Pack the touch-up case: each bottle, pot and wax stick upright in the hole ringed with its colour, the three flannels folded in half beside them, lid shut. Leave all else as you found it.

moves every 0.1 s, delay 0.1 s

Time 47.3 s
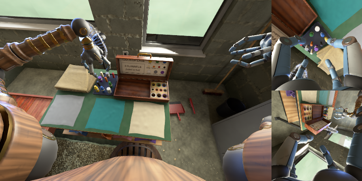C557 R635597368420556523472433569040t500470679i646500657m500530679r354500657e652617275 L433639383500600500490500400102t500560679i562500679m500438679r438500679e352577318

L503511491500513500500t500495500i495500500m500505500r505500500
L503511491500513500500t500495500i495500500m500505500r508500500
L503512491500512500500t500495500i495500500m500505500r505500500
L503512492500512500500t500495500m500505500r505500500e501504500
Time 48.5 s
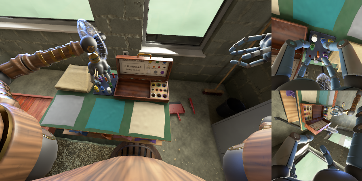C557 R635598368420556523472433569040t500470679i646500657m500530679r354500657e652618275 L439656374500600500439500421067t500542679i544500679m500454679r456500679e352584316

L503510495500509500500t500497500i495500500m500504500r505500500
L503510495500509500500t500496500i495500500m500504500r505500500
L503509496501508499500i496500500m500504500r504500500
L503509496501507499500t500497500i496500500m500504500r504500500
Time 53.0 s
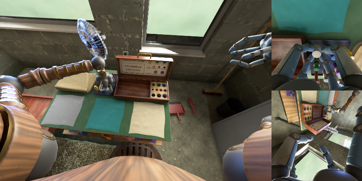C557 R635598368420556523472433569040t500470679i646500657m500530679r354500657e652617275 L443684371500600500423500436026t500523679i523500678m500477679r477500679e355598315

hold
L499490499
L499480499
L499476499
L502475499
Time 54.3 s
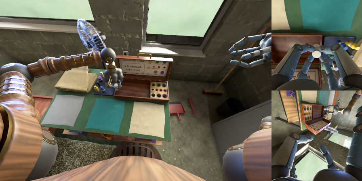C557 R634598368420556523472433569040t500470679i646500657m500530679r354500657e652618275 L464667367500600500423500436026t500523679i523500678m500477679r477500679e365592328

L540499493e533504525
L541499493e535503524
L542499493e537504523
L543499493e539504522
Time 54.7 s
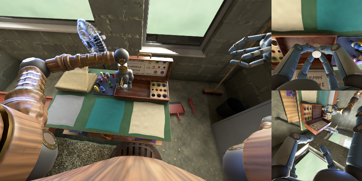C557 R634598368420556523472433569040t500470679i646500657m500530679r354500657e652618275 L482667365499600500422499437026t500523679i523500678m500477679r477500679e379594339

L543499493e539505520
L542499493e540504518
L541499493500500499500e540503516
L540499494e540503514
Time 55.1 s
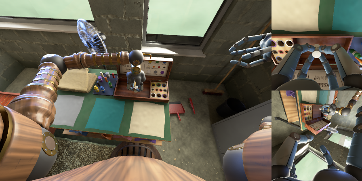C557 R634598367420556523472433569040t500470679i646500657m500530679r354500657e652618275 L502667362499600500422499437026t500523679i523500678m500477679r477500679e396596348

L538499493e539503512
L536499494e537502510
L533500495e534502508
L531500495e533501507
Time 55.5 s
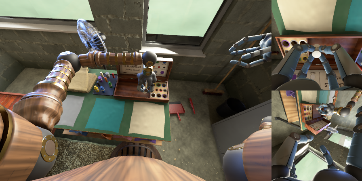C557 R634598367420556523472433569040t500470679i646500657m500530679r354500657e652618275 L519667360499600499422499437026t500523679i523500678m500477679r477500679e413597353

L528502495e530502505
L525504496e527503503
L521506496e524503502
L517505497
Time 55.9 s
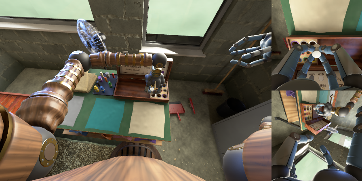C557 R634598367420556523472433569040t500470679i646500657m500530679r354500657e652617275 L531668358499600499422499437026t500523679i523500678m500477679r477500679e426597355

L510503498
hold
hold
hold
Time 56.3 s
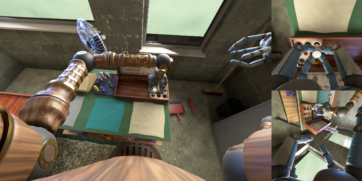C557 R634598367420556523472433569040t500470679i646500657m500530679r354500657e652617275 L535670357500600500422500437026t500523679i523500678m500477679r477500679e431598355

hold
L499501500
L499503500501499500500
L499503500
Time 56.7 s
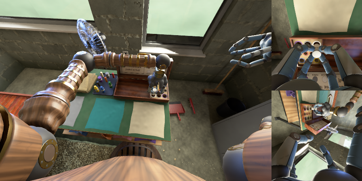C557 R634598367420556523472433569040t500470679i646500657m500530679r354500657e652617275 L535670358500600500422500437026t500523679i523500678m500477679r477500679e431598355

L499503499
L499504500
L499504500
L499503500
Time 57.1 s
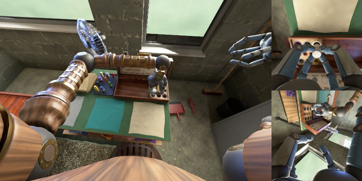C557 R634598367420556523472433569040t500470679i646500657m500530679r354500657e652617275 L536672358500600500423500436026t500523679i523500678m500477679r477500679e431599355

L499503500
L499504499
L498505499
L498505499
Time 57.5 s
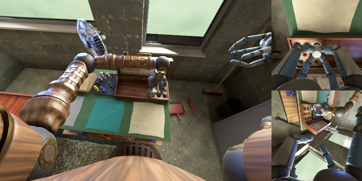C557 R634598367420556523472433569040t500470679i646500657m500530679r354500657e652617275 L536674358500600500423500436026t500523679i523500678m500477679r477500679e431600355

L499504499
L500504499
L499504499
L499504499
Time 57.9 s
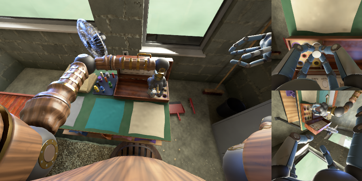C557 R634598367420556523472433569040t500470679i646500657m500530679r354500657e652617275 L536677358500600500423500436026t500523679i523500678m500477679r477500679e431602354

L499505499
L499505499
L499505499
L499505499
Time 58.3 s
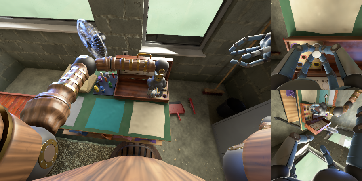C557 R634598367420556523472433569040t500470679i646500657m500530679r354500657e652617275 L536679358500600501423500436026t500523679i523500678m500477679r477500679e431603354

L498505499
L498504499
L499504499e503500500
L499504499e503500500
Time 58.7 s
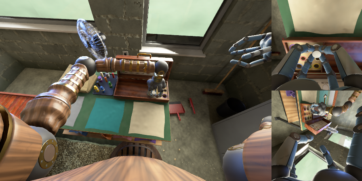C557 R634598367420556523472433569040t500470679i646500657m500530679r354500657e652617275 L535682358500600500423500436026t500523679i523500678m500477679r477500679e431604353

L499504499e503501500
L499505499e503503499
L499504499e503502499
L499499499
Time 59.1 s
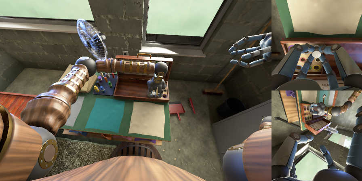C557 R634598367420556523472433569040t500470679i646500657m500530679r354500657e652618275 L536684358500600500423500436026t500523678i523500679m500477679r477500679e431605353

hold
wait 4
Li490500495m499510495r510501495
Lt500497498i496500498m499505498r505500498
Lt500501500i501500500m500499500r499500500
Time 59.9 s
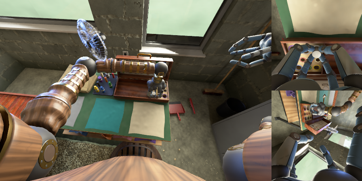C557 R634598367420556523472433569040t500470679i646500657m500530679r354500657e652618275 L536684358500600501423500436026t500523679i523500679m500477679r477500679e431605353

Lt500501500
Lt500502500i501500500m500499500r498500500
Lt500503500i502500500m500498500r498500500
Lt500505500i504500500m500497500r496500500
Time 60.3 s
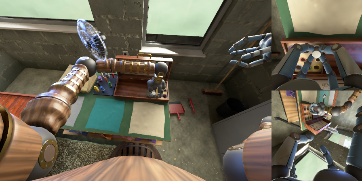C557 R634598367420556523472433569040t500470679i646500657m500530679r354500657e652618275 L536684358500600501423500436030t500524678i525500679m500475679r476499679e431605353

Lm500497500r495500500
Lt500505501i502500500
Lt500505502
Lt500505502r496501501
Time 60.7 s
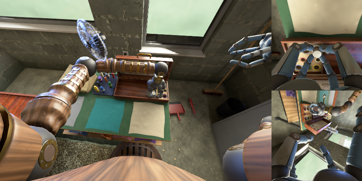C557 R634598367420556523472433569040t500470679i646500657m500530679r354500657e652618275 L536684358500600501423500436035t500526677i529500679m500472679r473499678e431605353

Lt500505502
hold
Lt500506502m500500499
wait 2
L497496499t500506503
L497490499
L497484500r500500501
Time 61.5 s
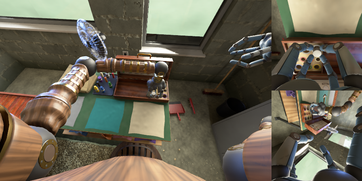C557 R634598367420556523472433569040t500470679i646500657m500530679r354500657e651618275 L535682358500600501423500436040t500531679i529500679m500471678r470500679e431605353

L498480500t500498499r501500500
L491478500t500496499
L481478500m500500501
L474483501e478491501
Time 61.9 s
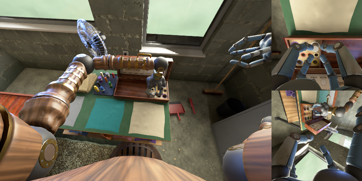C557 R634598367420556523472433569040t500470679i646500657m500530679r354500657e651618275 L533674359500600501423500436039t500530679i529500679m500471678r470500679e429601354

L470491501499500500500r501500500e475493499
L468496501
L465498502t500499500i499500500m500501500r502500500
L461499503
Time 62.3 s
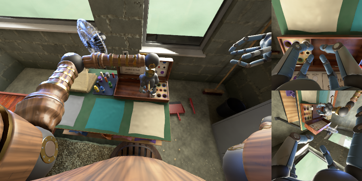C557 R634597367420556523472433569040t500470679i646500657m500530679r354500657e652617275 L520670360500600500423500436038t500529679i529500679m500471679r471500679e417598353

L458499504r501500500e464497490
L455499505e462495488
L453499505t500499500i499500500m500501500r501500500e461497485
L451499506e460496483
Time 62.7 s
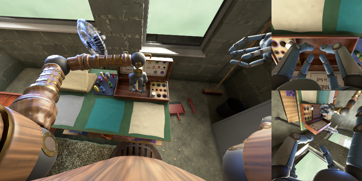C557 R634598367420556523472433569040t500470679i646500657m500530679r354500657e652618275 L501670362501600500423501436036t500528679i528500679m500472679r472500679e399598348

L449499506e460494481
L448499506e461493479
L448499507t500499500i499500500m500501500r501500500e462493477
L449499507e464492476
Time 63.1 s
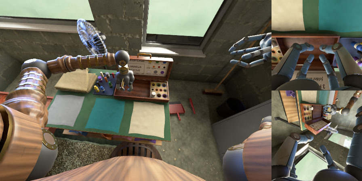C557 R634598367420556523472433569040t500470679i646500657m500530679r354500657e652617275 L479669365500600500423500436035t500527679i527500679m500473679r473500679e380596339

L449500506
L451500506
L453500506t500499500i499500500m500501500r501500500
L456499506e476493477
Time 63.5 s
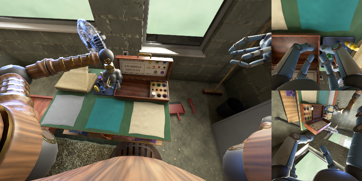C557 R634598368420556523472433569040t500470679i646500657m500530679r354500657e652618275 L457669369501600500423500436033t500526679i526500679m500474679r474500679e363593326

L459499505e479491479
L462500505e482492481
L465500504e485494483
L468504503e488498484
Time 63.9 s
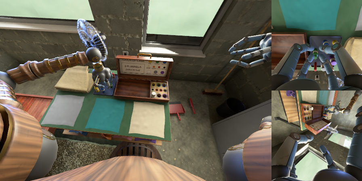C557 R635598368420556523472433569040t500470679i646500657m500530679r354500657e652617275 L439669371500600500423500436031t500525679i526500679m500474679r474500679e353590315

L471510503e490501485
L479515502
L490518500
L497517499
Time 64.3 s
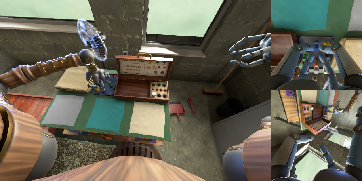C557 R635598368420556523472433569040t500470679i646500657m500530679r354500657e653617275 L429674373500600500423500436031t500525679i526500679m500474679r474500679e348590308

L499515499
L499510499
hold
hold
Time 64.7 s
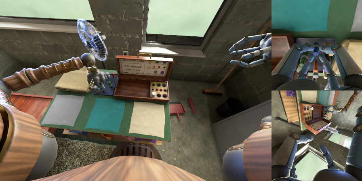C557 R635598368420556523472433569040t500470679i646500657m500530679r354500657e652617275 L429680373500600500423500436031t500525679i526500679m500474679r474500679e348594307

Lt500498500i499500500m500502500r501500500
Lt500494500i495500500m500506500r505500500
hold
Lt500494500i494500500m500506500r505500500
Lt500494500i494500500m500506500r506500500
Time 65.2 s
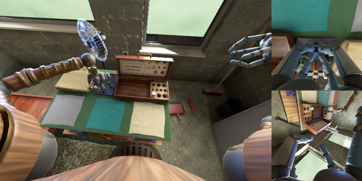C557 R635598368420556523472433569040t500470679i646500657m500530679r354500657e652617275 L429680373500600500423500436023t500521679i522500679m500478679r478500679e349594307

Lt500494500i494500500m500506500r505500500
Lt500494499i499500499m500502499r506500499
Lt500499499r506500500
Li500500499r503500500
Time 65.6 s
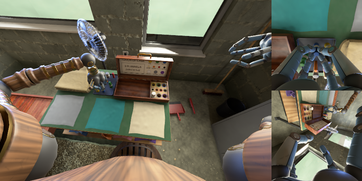C557 R635598368420556523472433569040t500470679i646500657m500530679r354500657e652617275 L429680373500600500423500436015t500516680i519500680m500482681r483500679e348594307

Lt500495497i492500497m500509496r504500497
Lt500491496i487500495m500513495r507500495
Li488500495
Lr508500495
hold
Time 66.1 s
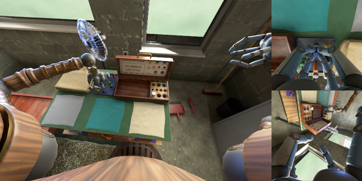C557 R635598368420556523472433569040t500470679i646500657m500530679r354500657e652617275 L429680373500600500423500436013t500515679i518500679m500483680r485500679e348594307

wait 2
L499494499
L499488500
L499483500500501500500
L499479499e499487504
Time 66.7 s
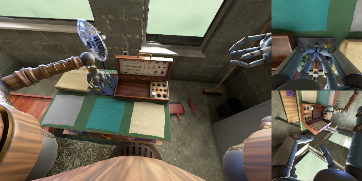C557 R635598368420556523472433569040t500470679i646500657m500530679r354500657e652617275 L429677373500600500423500436013t500515679i518500679m500483680r485500678e348593307

L499477499e499484505
L501477499
L506476500
L513477501
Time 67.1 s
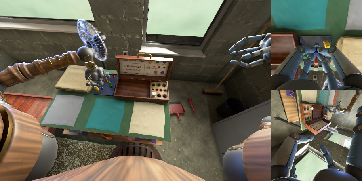C557 R635598368420556523472433569040t500470679i646500657m500530679r354500657e652618275 L429668373500600500422500437013t500515679i518500679m500483680r485500678e347587308

L523484502
L529492502m501512494
L534497503t500491496i488501494m501514493r509500495e521501527
L536500504t500491495m501514492e524501529
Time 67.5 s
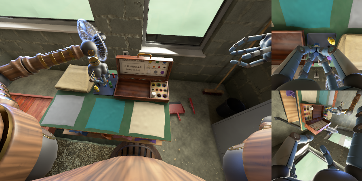C557 R635598368420556523472433569040t500470679i646500657m500530679r354500657e652617275 L439660374500600500422500437013t500515679i518500679m500483680r485500678e352585316

L539500504e527502530
L542500504
L544499503r510499495
L545499503
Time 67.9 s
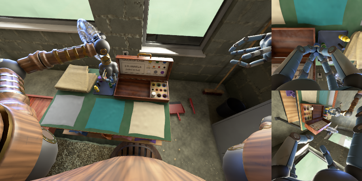C557 R635598368420556523472433569040t500470679i646500657m500530679r354500657e652617275 L457660376500600500422499437012t500515679i518500679m500483680r485500678e364586329

L545500503e536502528
L545500501e538501527
L545499500i487500493m501514492e539501525
L546499500e541503523
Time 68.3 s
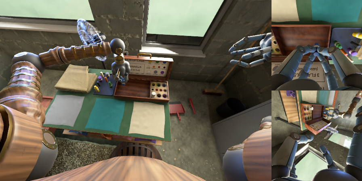C557 R634598367420556523472433569040t500470679i646500657m500530679r354500657e652617275 L477660377499600499422499437012t500515679i518500679m500483680r485500678e379587341

L546499500t500490495i486500493m502515492r511500494e542503521
L546499500e542502519
L545499499e543502517
L545500499e543502515
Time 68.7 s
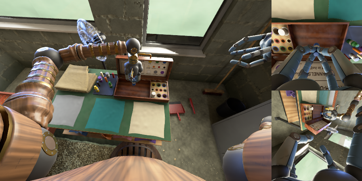C557 R634598367420556523472433569040t500470679i646500657m500530679r354500657e652618275 L498660378499600499422499437012t500515679i518500679m500483680r485500678e397588350

L544500500e543501513
L544499500e543501511
L543498500e543500509
L541499500e542500507
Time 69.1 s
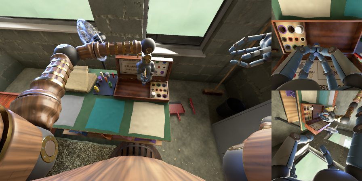C557 R634598367420556523472433569040t500470679i646500657m500530679r354500657e652618275 L518660378500600499422499437012t500515679i517500680m500483680r485500678e416588356

L539499501e540499505
L538499502e541497504
L538499503
L536499503
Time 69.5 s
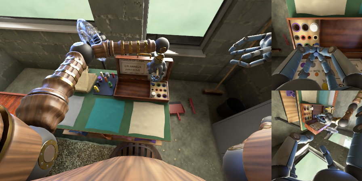C557 R634598367420556523472433569040t500470679i646500657m500530679r354500657e652617275 L537660379499600499422499437012t500515679i517500680m500483680r485500678e434587358

L532499503
L529499503
L525500503e531496498
L521503502
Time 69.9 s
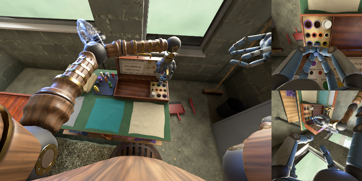C557 R634598367420556523472433569040t500470679i646500657m500530679r354500657e651617274 L552660380499600499422499437012t500515679i518500680m500483680r485500678e450587358

L516508501
L512514501
L506514500
L501511499
